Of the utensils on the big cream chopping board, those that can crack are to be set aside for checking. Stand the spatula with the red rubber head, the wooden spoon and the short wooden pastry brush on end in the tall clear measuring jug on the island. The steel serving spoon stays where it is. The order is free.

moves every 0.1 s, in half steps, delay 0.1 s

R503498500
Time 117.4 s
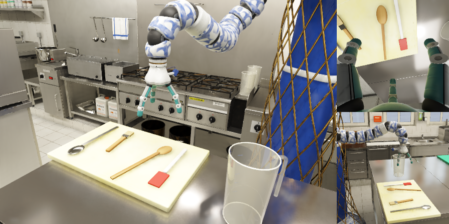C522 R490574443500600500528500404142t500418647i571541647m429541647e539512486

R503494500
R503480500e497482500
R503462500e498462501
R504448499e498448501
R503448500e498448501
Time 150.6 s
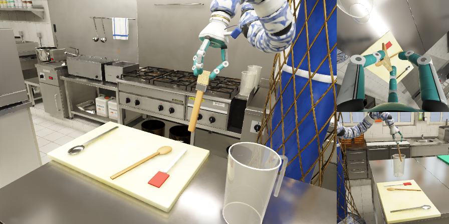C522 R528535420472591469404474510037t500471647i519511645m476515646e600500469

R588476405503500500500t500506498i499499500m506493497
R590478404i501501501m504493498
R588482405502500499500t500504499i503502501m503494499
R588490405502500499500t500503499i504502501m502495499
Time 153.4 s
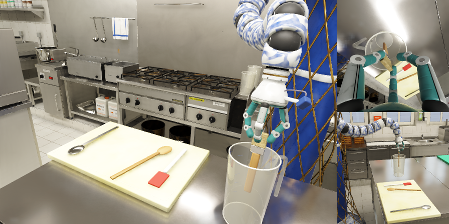C522 R561572384489598486401490507035t500471647i517510644m476515646e589509456

R498574507502500493500i503502501
R502560506t500504499i501501501m504495499
R504544502499500498500t500506498i497499499m507493497
R501530502t500507498i496498498m508493497
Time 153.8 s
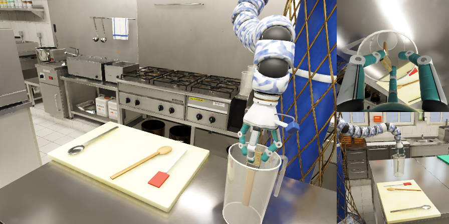C522 R560587385494599489400495507038t500471647i520512646m475515647e582514456

R502520503m507493497
R501510504t500506499i500499500m505494498
R502504503t500505499i501501501m504494498
R501500502i502501501m503494498
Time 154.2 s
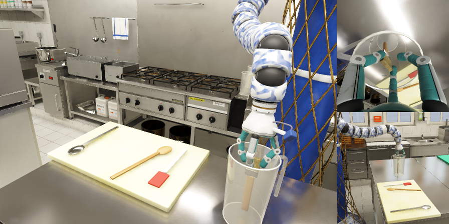C522 R561591385494599488400495507035t500471647i517510644m477515646e582516457

Rt500503499i503502501m502495499
Rm501496499
Ri503502501
Rt500502499m501497499
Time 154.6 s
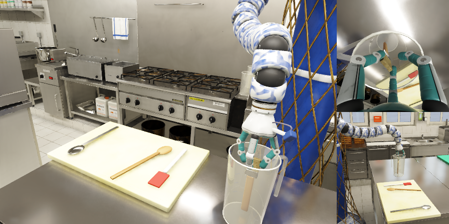C522 R561591385494599488400495507038t500471647i519511645m476515647e582516457

R502498503m502497499
Rt500504499i500499500m504496499
R502500503t500506498i496498498m507494497
Rt500508497i494496497m510493496
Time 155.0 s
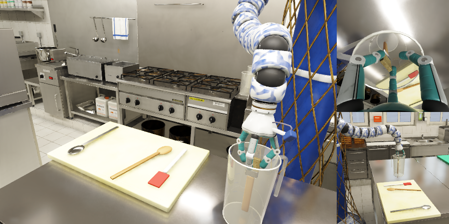C522 R561591385494599488400495507039t500471647i521512646m475515647e582517457

Ri495497498m509493496
R501498502t500506498m506492497
Ri500500501m506493498
Rt500502499i501500500m502496499
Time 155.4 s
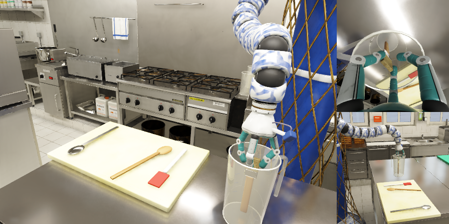C522 R561592385494599488400495507033t500472646i516509643m477516646e582517457

Rt500499500m499500500
Rt500498500i502501500m498501500
Rt500496500i504503500m496502500
Rt500494500i509506502m494502500
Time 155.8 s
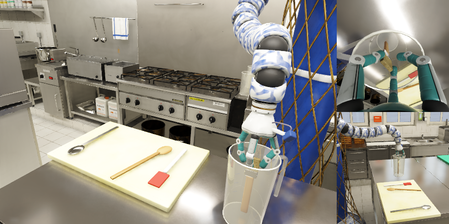C522 R561592385494599488400495507036t500470646i517509644m476517646e582517457

Ri510506502
Ri509505502m497500500
Ri506503501
Ri504502501m499499500
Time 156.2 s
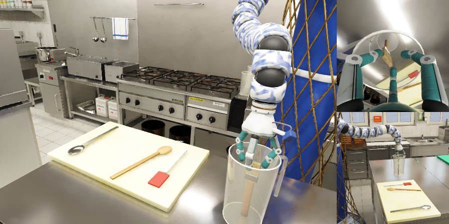C522 R561592385494599488400495507051t500465647i526515645m471519646e582517457

hold
hold
R504486505i502501501
R506470508
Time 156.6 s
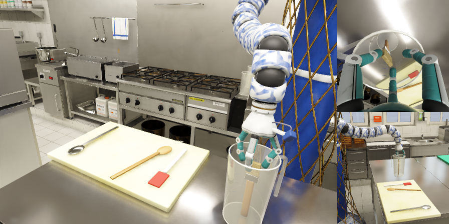C522 R561592385494599488400495507053t500465647i529517646m470518646e582517457

R509450511
R511436514
R516422518
R516412523t500505500i495497499m504498500e531456507
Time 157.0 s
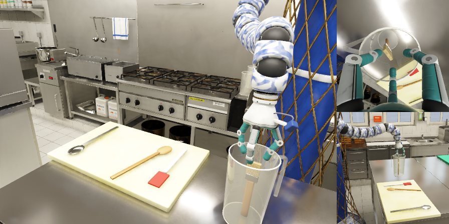C522 R561584387494599488400495507055t500465647i531517647m470518646e586515458

R506406533497500502500e544458517
R493410546494498505500t500505500m504498500
R474438561489498509500t500503499i495497499m505497499
R462470568487498510500t500510497i487493496m513492496
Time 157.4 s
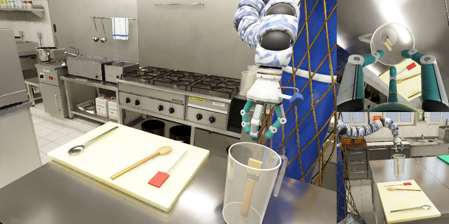C522 R562569392493599485400494507046t500469646i526515646m473516646e594509461

R451496574484498512500t500503499i496498499m504497499
R442510581483498514500t500498501i503502501m497501501
R435524592480498516500
R430538598478498517500
